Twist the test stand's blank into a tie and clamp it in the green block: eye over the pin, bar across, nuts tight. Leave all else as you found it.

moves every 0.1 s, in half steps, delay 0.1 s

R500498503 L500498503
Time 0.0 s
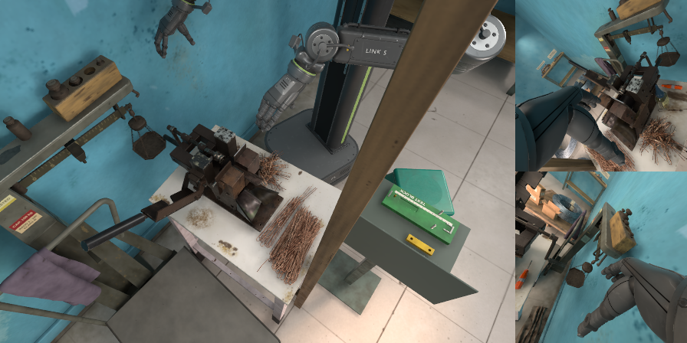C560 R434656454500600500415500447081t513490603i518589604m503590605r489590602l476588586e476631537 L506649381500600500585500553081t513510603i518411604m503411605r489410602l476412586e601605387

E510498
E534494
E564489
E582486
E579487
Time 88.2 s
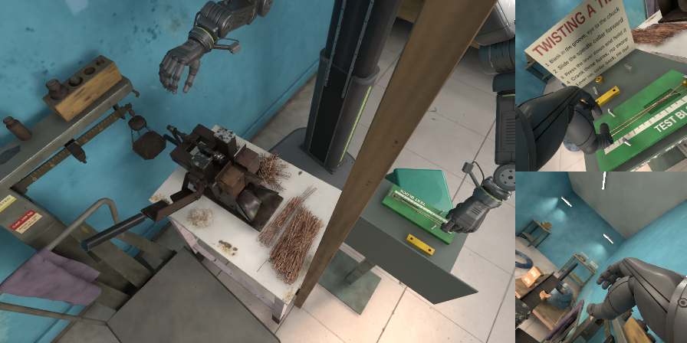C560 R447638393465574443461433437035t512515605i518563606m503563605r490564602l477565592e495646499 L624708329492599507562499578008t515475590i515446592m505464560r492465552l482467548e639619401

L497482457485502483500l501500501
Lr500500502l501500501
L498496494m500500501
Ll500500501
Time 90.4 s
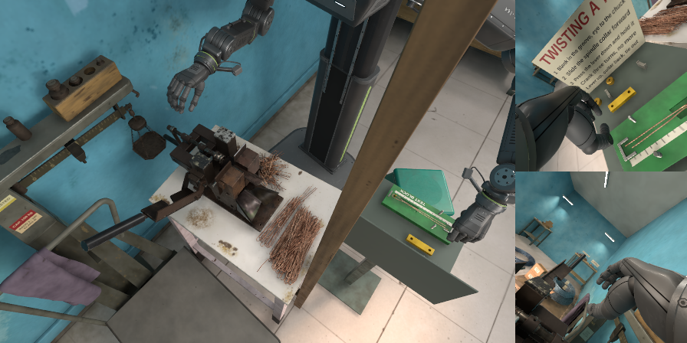C560 R447657393465574443461433437035t512515605i518563606m503563605r490564602l477565592e495665499 L624705323500600500563500578008t515476590i515446592m505464562r492466555l482467550e651619399

hold
hold
hold
hold
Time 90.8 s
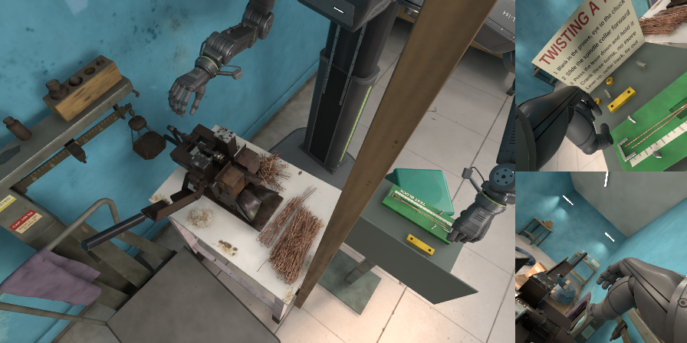C560 R447659393465574443461433437035t512515605i518563606m503563605r490564602l477565592e495667499 L624706323500600500563500578008t515476590i515446592m505464562r492466555l482467550e651620399

Le498510507
Le489542528
Le475576544
Le457602557
L501498502e440612553
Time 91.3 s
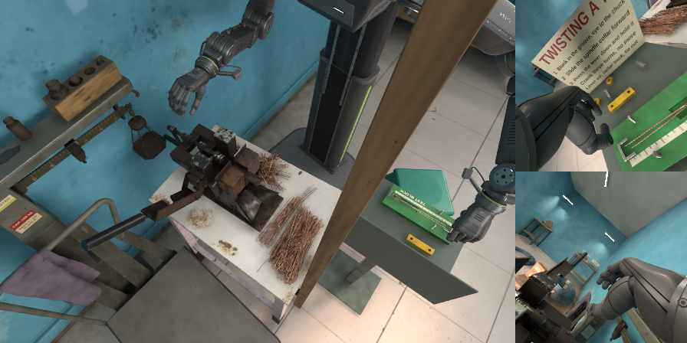C560 R447659393465574443461433437035t512515605i518563606m503563605r490564602l477565592e495667499 L624705323499600500563500578008t515476590i515446592m505464562r492466555l482467550e648629405

Le425614543
L501500502499500498500e413610530
Le401602516
Le406584505
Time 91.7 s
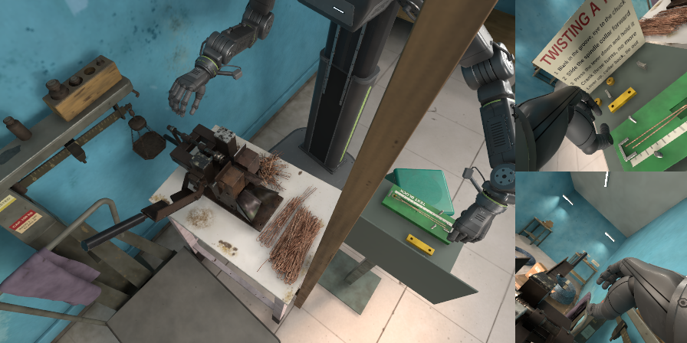C560 R447659393465574443461433437035t512515605i518563606m503563605r490564602l477565592e495667499 L624705323500600500563500578008t515476590i515446592m505464562r492466555l482467550e635648411

R501500502 L499500504
hold
hold
L501498502500500500500
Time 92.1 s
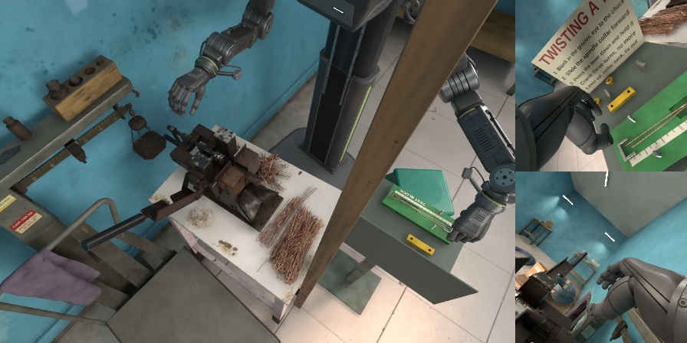C560 R447659393465574443461433437035t512515605i518563606m503563605r490564602l477565592e495667499 L624706323500600500563500578008t515476590i515446592m505464562r492466555l482467550e627654411

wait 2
Lt500500501i500500501
Lt500503505i499494507m500499507
Lt500515513i499483513m499493524
Lt501528513i504471511m498471539
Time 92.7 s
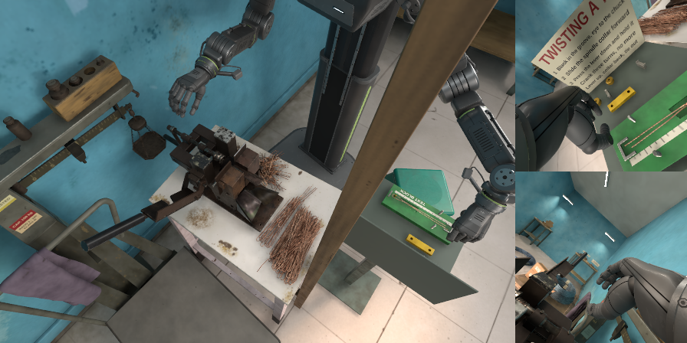C560 R447659393465574443461433437035t512515605i518563606m503563605r490564602l477565592e495667499 L624706323500600500563500578012t515477594i514442597m505464566r492466555l482467550e627654411

Lt499529507i505474505m499452534
Lt498521500i504484499m501454518
Li503493499m501475503
Lm501489499
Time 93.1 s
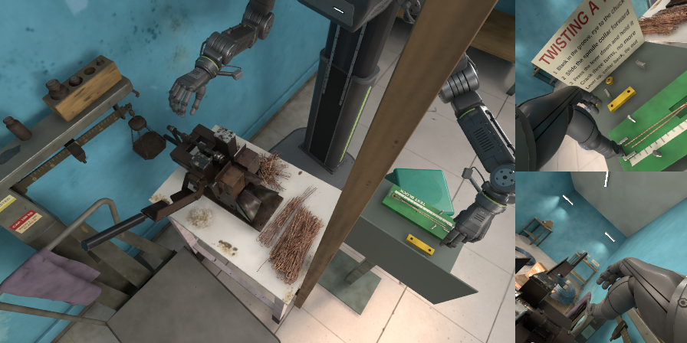C560 R447659393465574443461433437035t512515605i518563606m503563605r490564602l477565592e495667499 L624706323500600500563500578081t513508604i518413605m504417606r492466555l482467550e627654411

Lm501496500
hold
L492500500500482500500
L479500497500446500500i500501500e456530528
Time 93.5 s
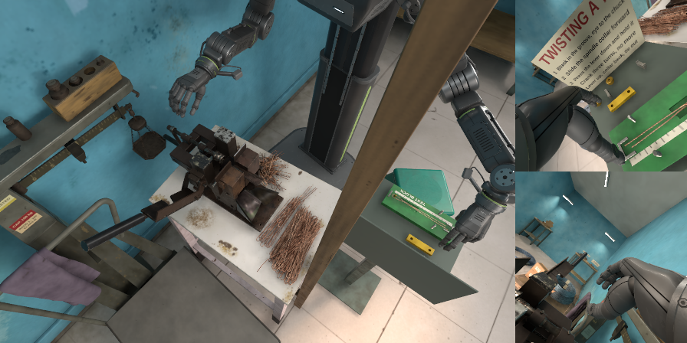C560 R447659393465574443461433437035t512515605i518563606m503563605r490564602l477565592e495667499 L624706323500600500563500578081t513510603i520411604m505410605r492466555l482467550e627654412

L465502495500410500500e420550540
L459500492500388500500e386564537
L454500492498380499500e356564520
R499500502 L454498490498378499500e334556499
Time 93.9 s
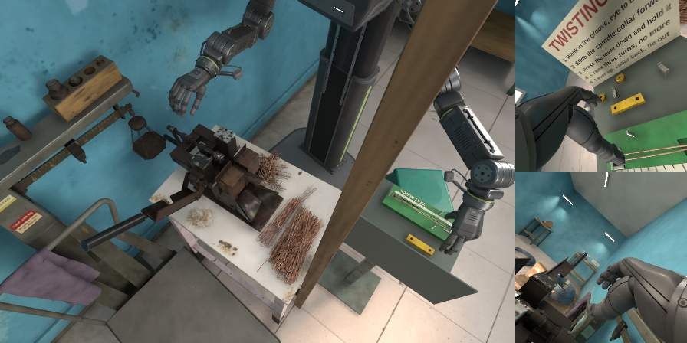C560 R447659393465574443461433437035t512515605i518563606m503563605r490564602l477565592e495667499 L619706322499600501519499598081t513511603i520412604m506410605r492466555l482467550e611663417

L456500489498378499500e318542479
L454500490499378498500e326524460
L456508491501388498500e368508457
L463524493501406498500e419498462
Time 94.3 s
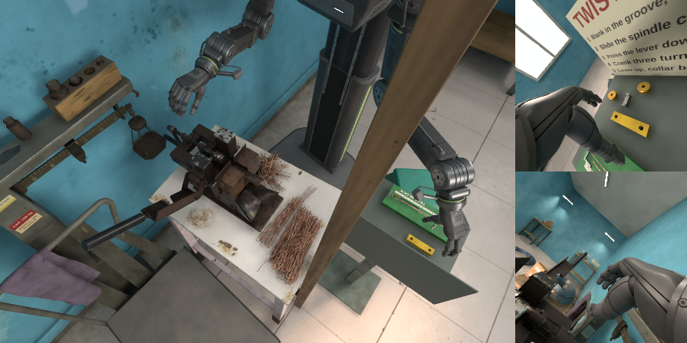C560 R447659393465575443461433437035t512515605i518563606m503563605r490564602l477565592e495667499 L612707320499600500451499587081t513511603i520412604m506410605r492466555l482467550e584669413

L476532496499432496500e455496471
L487526499499462498500
hold
hold
